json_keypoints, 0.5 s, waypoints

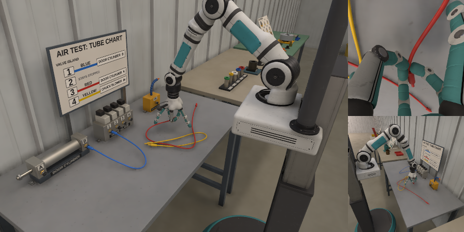R 546 -85 50, 0 -4 -100, 30 -95 4, 2, tips 0 -5 132, 89 -29 145, 9 10 133, -7 1 133, -96 -31 143. Base. Camera -3 1024 771, 38 -78 -49, -89 -45 3
{"arm": {"points": [546.1, -79.4, 170.1, 542.6, -74.3, 49.8, 549.0, -94.9, 50.6], "thumb": [0.0, -5.0, 132.3], "index": [89.5, -29.0, 144.8], "middle": [9.3, 10.3, 133.1], "ring": [-7.4, 1.5, 133.1], "little": [-95.5, -30.8, 142.9]}, "base": [0.0, 0.0, 0.000]}

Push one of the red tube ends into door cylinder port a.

{"arm": {"points": [552.9, -2.9, 180.6, 547.9, -4.7, 60.2, 553.3, -26.0, 62.3], "thumb": [0.0, 10.5, 117.3], "index": [89.0, -29.0, 145.3], "middle": [-2.2, -2.7, 119.6], "ring": [7.1, -10.0, 119.1], "little": [-99.3, -32.0, 140.7]}, "base": [-0.1, 0.0, 0.000]}
